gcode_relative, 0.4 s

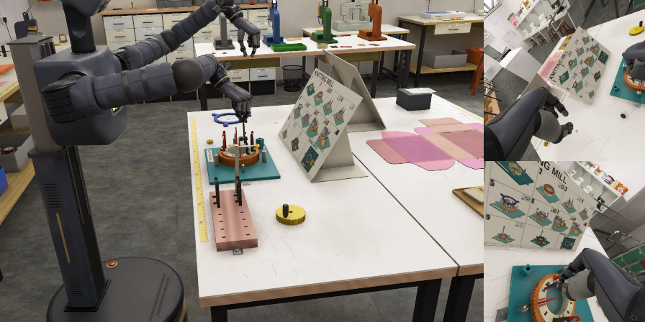R 530 99 143, 8 -3 -100, 90 -43 9, 0, tips 15 37 124, 17 51 126, 6 44 65, -10 42 57, -21 41 52. L 546 375 317, 0 0 -100, -91 42 0, 5, tips 16 -32 124, 16 -61 125, 6 -44 74, -9 -40 65, -21 -39 59. Base. Camera 597 -1322 629, -5 91 -41, 100 4 -3

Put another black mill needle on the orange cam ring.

T1 G91 G1 X-0.5 Y-0.4 Z-8.9 A0.1 B1.1 C0.0 S0.0
T2 G91 G1 X0.0 Y0.0 Z0.0 A0.0 B0.0 C0.0 S4.9
